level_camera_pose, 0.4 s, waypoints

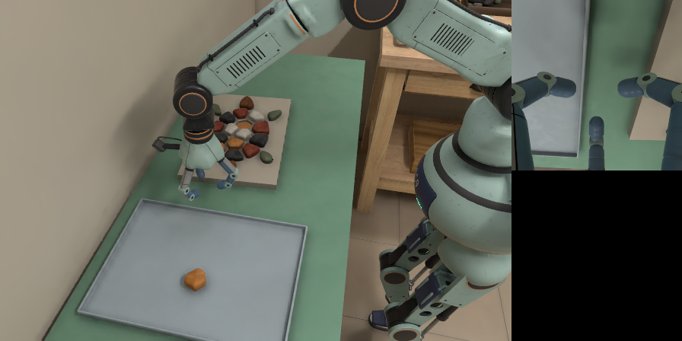R -122 694 677, 0 100 1, 59 -1 81, 49, tips 0 -33 134, 29 16 134, -28 16 133. Base. Camera 765, -1 69 72, 100 1 0
R469673419500600501559499581049t500500500i500500500m500500500 B500500500

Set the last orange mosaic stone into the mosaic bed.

R468674388500600501520500598050i500500499
